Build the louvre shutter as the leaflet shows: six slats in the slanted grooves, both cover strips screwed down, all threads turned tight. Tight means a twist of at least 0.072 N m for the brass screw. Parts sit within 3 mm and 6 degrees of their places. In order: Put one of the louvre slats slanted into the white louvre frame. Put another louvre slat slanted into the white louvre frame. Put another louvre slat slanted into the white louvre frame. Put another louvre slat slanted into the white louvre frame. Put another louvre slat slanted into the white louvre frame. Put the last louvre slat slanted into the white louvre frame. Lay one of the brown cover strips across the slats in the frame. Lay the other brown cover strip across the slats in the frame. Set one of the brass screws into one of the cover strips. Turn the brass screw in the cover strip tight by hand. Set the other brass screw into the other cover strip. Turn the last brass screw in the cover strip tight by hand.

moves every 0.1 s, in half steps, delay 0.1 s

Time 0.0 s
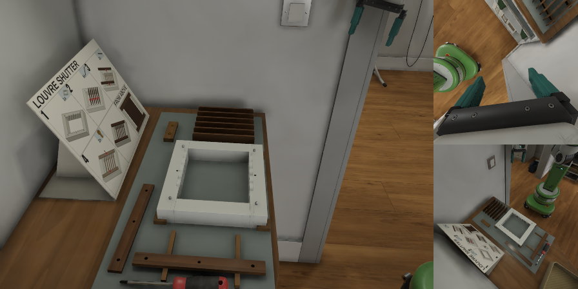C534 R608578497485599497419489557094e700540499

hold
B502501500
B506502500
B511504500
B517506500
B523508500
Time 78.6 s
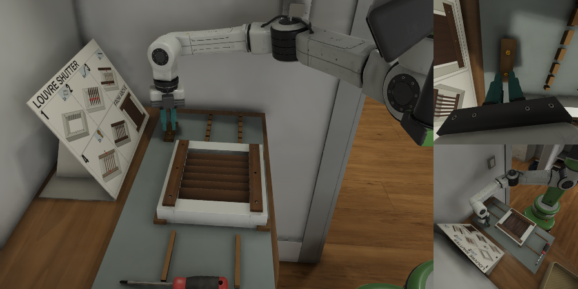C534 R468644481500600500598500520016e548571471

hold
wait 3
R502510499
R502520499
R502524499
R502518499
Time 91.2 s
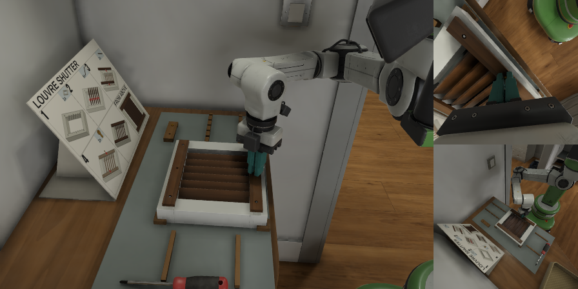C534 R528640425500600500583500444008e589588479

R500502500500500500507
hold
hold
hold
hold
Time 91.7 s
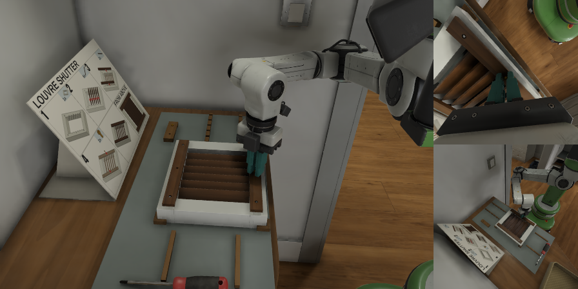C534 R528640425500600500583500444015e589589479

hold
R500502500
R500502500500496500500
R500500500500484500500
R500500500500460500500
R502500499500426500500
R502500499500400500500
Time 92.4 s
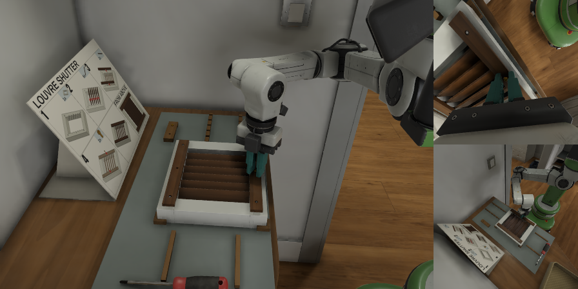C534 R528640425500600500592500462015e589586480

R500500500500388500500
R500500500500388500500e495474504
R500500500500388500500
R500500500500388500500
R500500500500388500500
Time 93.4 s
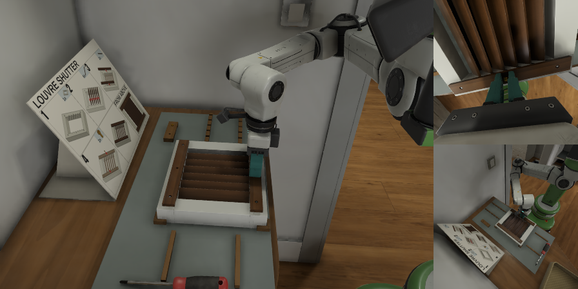C534 R528640424500600500492500600015e586570482

R501500502500388500500
R500500500500388500500e496482500
R500500500500388500500
R500500500500388500500
R500500500500388500500
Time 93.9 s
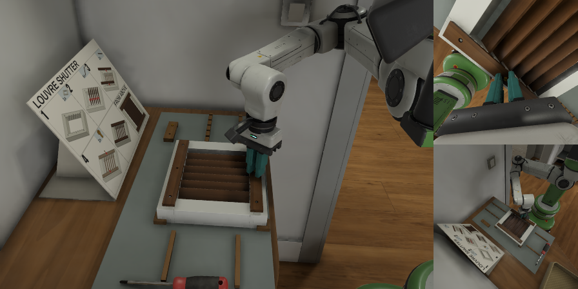C534 R528640425500600500411500545015e585564482

R500500500500388500500
R500500500500388500500e495488498
R500500500500388500500
R500500500500388500500
R500500500500388500500
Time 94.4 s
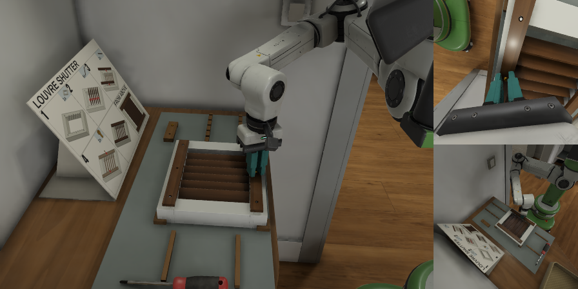C534 R528640425500600500410500457015e584561482

R500500500500386500500
R500500500500386500500
R501500502500388500500
R500500500500400500500
R500500500500430500500
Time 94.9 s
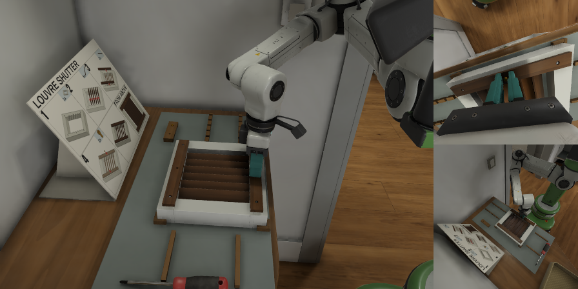C534 R528640425500600500500500400015e582554481

R500500500500460500500
R500500500500482500500
hold
hold
R499500498500500500485
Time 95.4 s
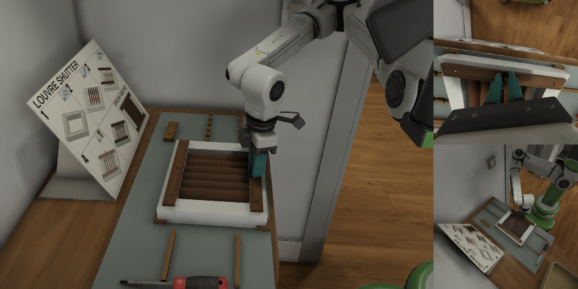C534 R528640425500600500527500404015e582554481

hold
hold
hold
hold
hold
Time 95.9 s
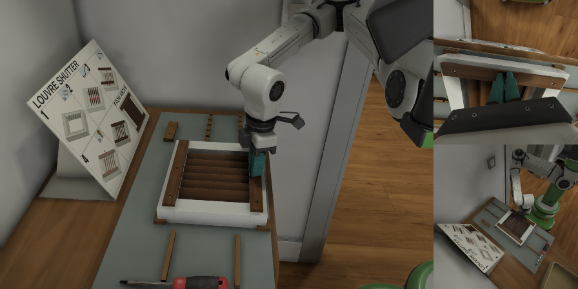C534 R528640425500600500527500404008e581554481

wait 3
R500500500500524500500e506512504
R500500500500550500500
R500500500500578500500
R500500500500600500500
R500500500500612500500
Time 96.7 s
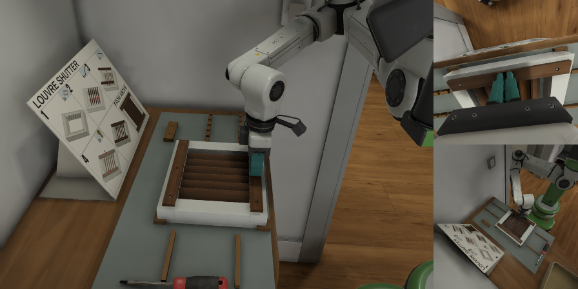C534 R528640425500600500484500401008e582556481

R500500500500614500500
R500500500500614500500e508520503
R500500500500614500500
R500500500500614500500
R500500500500614500500
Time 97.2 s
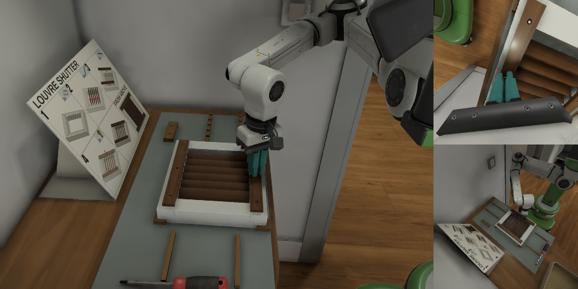C534 R528640425500600500404500473008e584561482

R500500500500614500500e507526501
R500500500500614500500
R500500500500614500500
R500500500500614500500
R500500500500614500500
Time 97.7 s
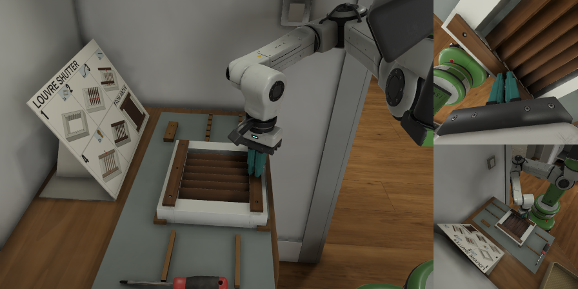C534 R528640425500600500421500562008e585565482

R500500500500614500500e506526499
R500500500500614500500
R500500500500614500500
R500500500500614500500
R500500500500616500500e505534496
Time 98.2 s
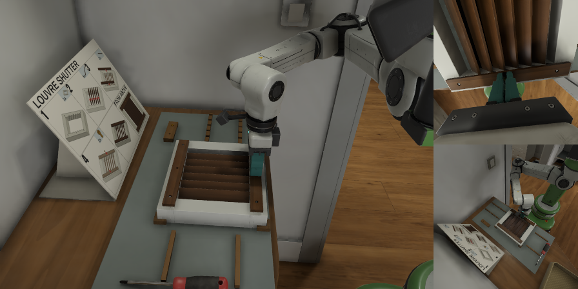C534 R528640425500600500513500599008e586571482

R500500500500616500500
R500500500500614500500
R500500500500614500500
R500500500500614500500
R500500500500614500500
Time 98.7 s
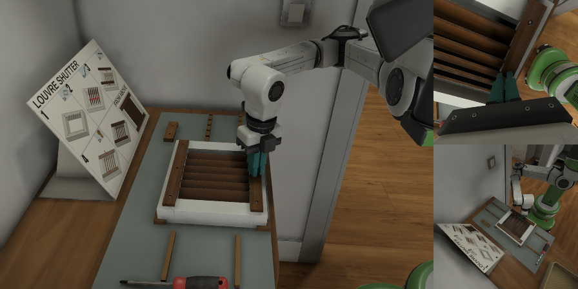C534 R528640425500600500596500528008e588580481

R500500500500610500500
R500500500500590500500e507532495
R500500500500564500500
R500500500500536500500
hold
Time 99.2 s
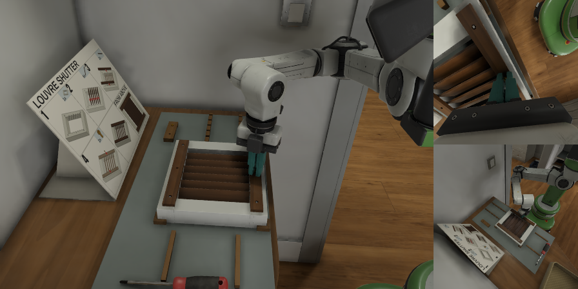C534 R528640425500600500592500460008e589586480

hold
hold
R500500500500500500510
R500500500500500500507
hold
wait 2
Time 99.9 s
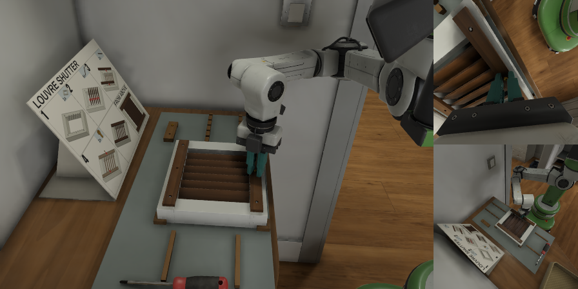C534 R528640425500600500591500458015e589587480

hold
R502500499500486500500
R502500499500464500500
R500500500500436500500
R499500498500408500500
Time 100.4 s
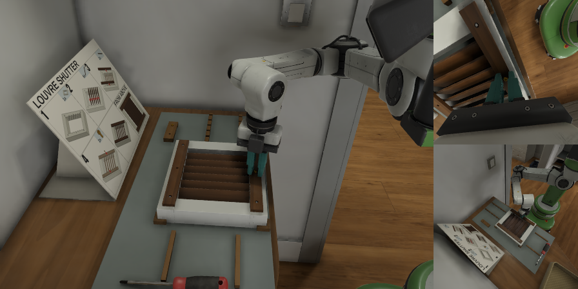C534 R528640425500600500598500482015e589584480

R500500500500392500500
R500500500500386500500
R500500500500386500500e495472504
R502500499500386500500
R500500500500386500500
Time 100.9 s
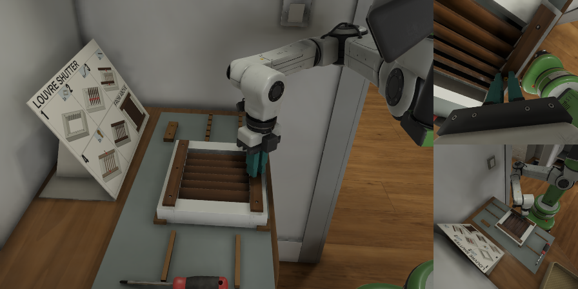C534 R528640425500600500567500574015e587576481

R500500500500386500500
R500500500500386500500e494478501
R500500500500386500500
R502500499500386500500
R502500499500386500500
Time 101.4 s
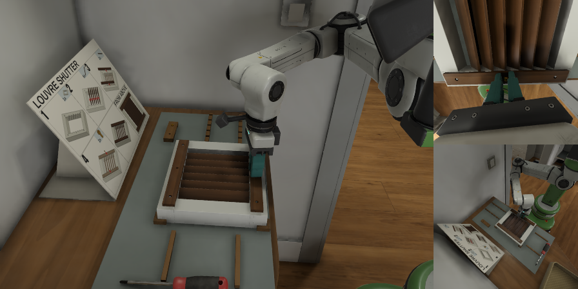C534 R528640425500600500470500595015e586569482

R501500502500386500500
R498500501500386500500e496484502
R500500500500386500500
R500500500500384500500
R500500500500384500500
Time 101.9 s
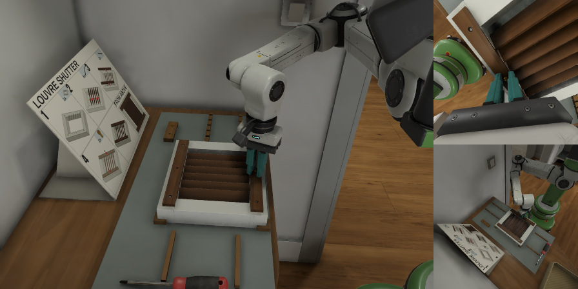C534 R528640425500600500402500521015e584563482

R500500500500386500500
R500500500500386500500
R500500500500386500500
R501500502500386500500e497486499
R500500500500386500500
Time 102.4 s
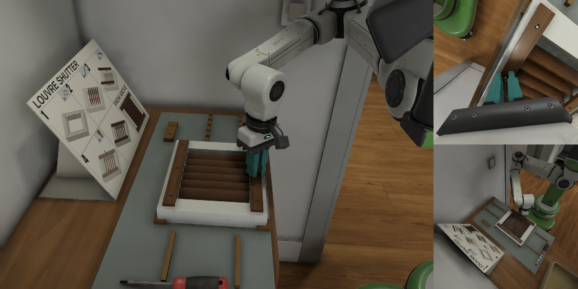C534 R528640425500600500432500426015e583558482

R500500500500386500500
R500500500500386500500
R500500500500398500500e497492499
R500500500500420500500
R500500500500448500500
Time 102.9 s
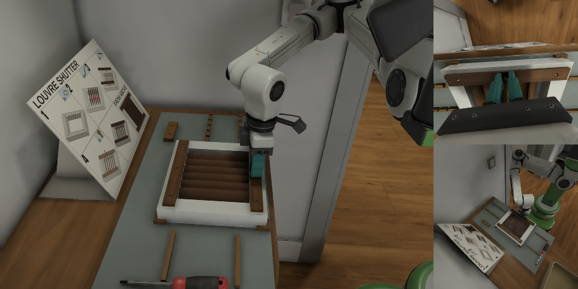C534 R528640425500600500519500402015e582555481

R500500500500476500500
hold
hold
R499500498500500500485
hold
R500500500
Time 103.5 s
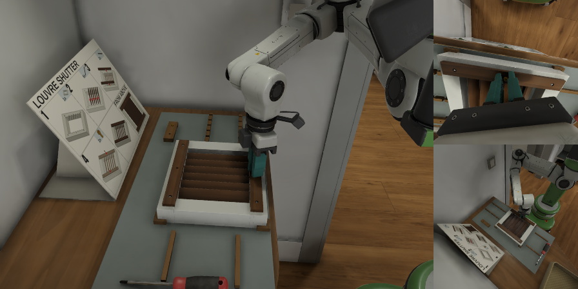C534 R528640425500600500530500404015e581554481

hold
hold
hold
hold
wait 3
R502500499500522500500
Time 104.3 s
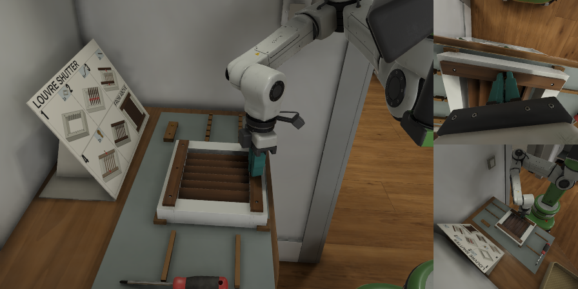C534 R528640425500600500529500404008e582554481

R502500499500550500500
R500500500500580500500
R500500500500600500500
R500500500500612500500e505520502
R502500499500614500500
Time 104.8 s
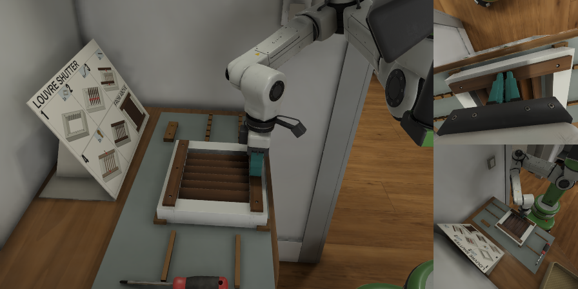C534 R528640425500600500468500405008e582557481

R502500499500614500500
R502500499500614500500
R500500500500614500500e508520503
R500500500500614500500
R500500500500614500500
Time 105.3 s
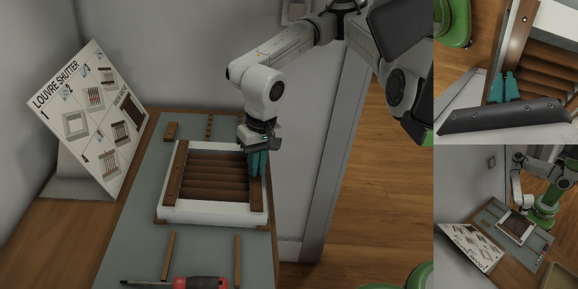C534 R528640425500600500405500470008e584560482

R500500500500614500500
R500500500500614500500e507524501
R500500500500614500500
R500500500500616500500
R500500500500616500500e506526499
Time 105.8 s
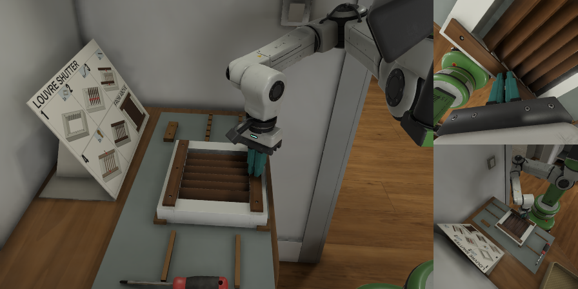C534 R528640425500600500434500575008e585567482

R500500500500614500500
R500500500500614500500
R500500500500614500500
R500500500500614500500e506530498
R500500500500614500500
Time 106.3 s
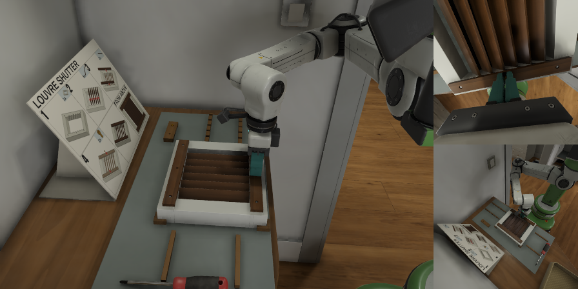C534 R528640425500600500521500598008e587572482

R500500500500614500500
R500500500500614500500
R500500500500614500500
R500500500500614500500e506538493
R500500500500610500500
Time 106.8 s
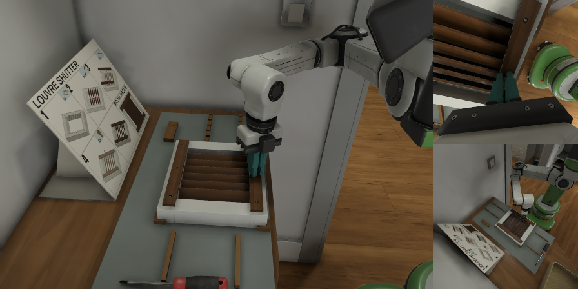C534 R528640425500600500598500521008e589582481

R500500500500590500500
R500500500500566500500
R500500500500536500500
hold
hold
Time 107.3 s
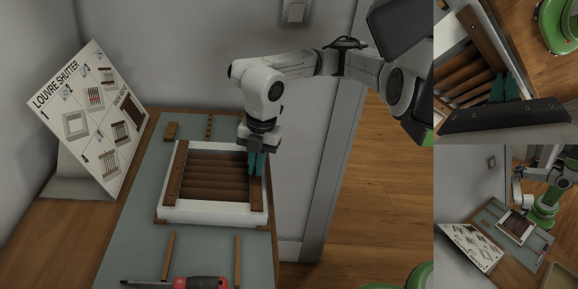C534 R528640425500600500592500461008e589586480

R500500500500500500510
R500500500500500500507
hold
hold
R499500498500496500500
R499500498500478500500
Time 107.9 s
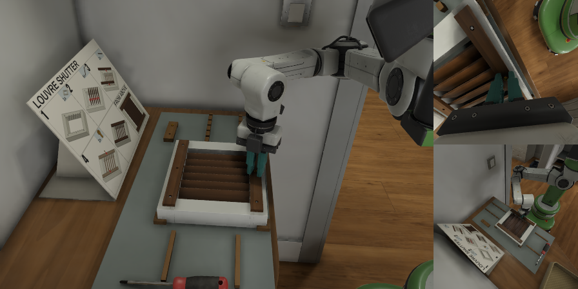C534 R528640425500600500592500461015e589586480

R502500499500452500500
R502500499500422500500
R502500499500400500500
R500500500500388500500
R501500502500386500500
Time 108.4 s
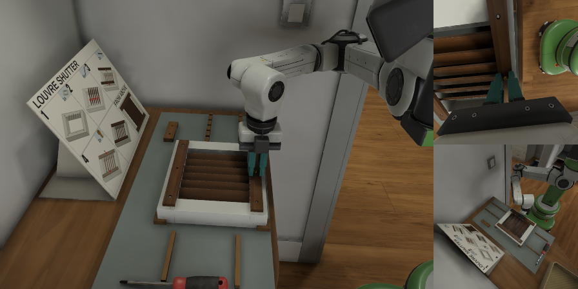C534 R528640424500600500599500512015e588581481

R500500500500386500500e494476502
R500500500500386500500
R500500500500386500500
R500500500500386500500
R500500500500386500500
